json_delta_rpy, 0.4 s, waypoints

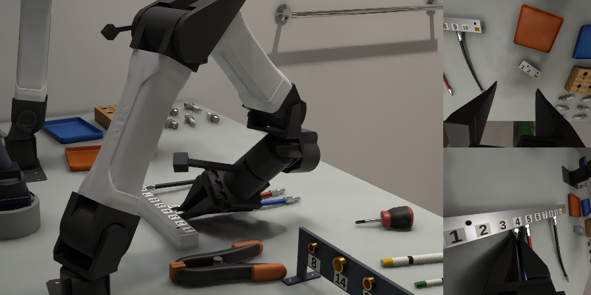R 269 -74 819, -40 57 -71, -8 75 65, 10. L 311 242 955, 0 2 -100, 4 100 2, 75. Camera -97 -1124 1278, 36 88 -30, 93 -37 2

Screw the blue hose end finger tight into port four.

{"right": {"position": {"x": 0.0, "y": 2.5, "z": 1.1}, "rotation": {"roll": -32.0, "pitch": -3.0, "yaw": 0.9}, "grip": 0.00}, "left": {"position": {"x": 0.1, "y": -0.1, "z": 0.0}, "rotation": {"roll": 0.0, "pitch": 0.0, "yaw": 0.1}}}
